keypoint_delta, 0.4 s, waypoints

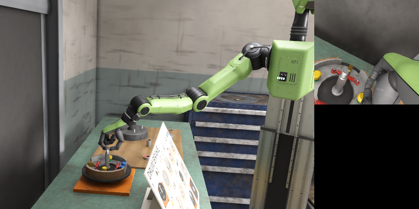R -161 458 1108, -3 99 -14, -100 -2 7, 0, tips 17 40 105, 19 51 107, 6 44 64, -10 41 57. Base. Camera 1380, 1 22 97, 100 -6 0

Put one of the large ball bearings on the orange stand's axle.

R500493500502500500502500501t501506497i501494496m500501499r500501499 B500500500
